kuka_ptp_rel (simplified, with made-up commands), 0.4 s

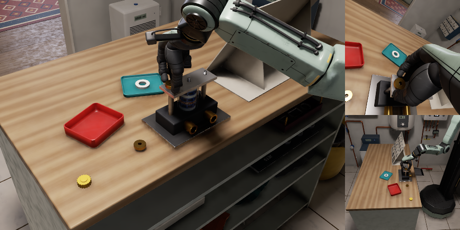R joints -18 14 97 -29 -88 51, 631 82 149, 0 1 -100, 78 -62 -1, 32, tips 19 31 149, 31 82 150, 8 81 150, -14 48 79. Torso joints 834. Camera 208 685 628, 45 -64 -62, -81 -58 2

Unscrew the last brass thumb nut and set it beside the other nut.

PTP_REL {A1 -3.12, A2 9.46, A3 -14.35, A4 -7.86, A5 -16.59, A6 31.82}
GRIP(19.2)
SET_thumb({thumb_x -0.2, thumb_y 5.9, thumb_z 0.0})
SET_index({index_x 0.0, index_y -6.3, index_z 0.0})
SET_middle({middle_x 0.0, middle_y -6.6, middle_z 0.0})
